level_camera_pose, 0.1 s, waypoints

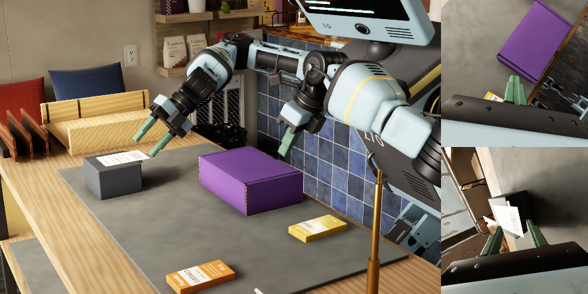R -199 473 1479, -66 65 -37, 56 76 32, 50. L 129 418 1256, -35 89 29, 64 0 77, 0. Base. Camera 580, -1 31 95, 100 2 0
R450618620434565463556576532050 L532605564465589529564500577000 B500500500

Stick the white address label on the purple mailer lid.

R446622618433565463557576531050 L532604564465589529564500577000
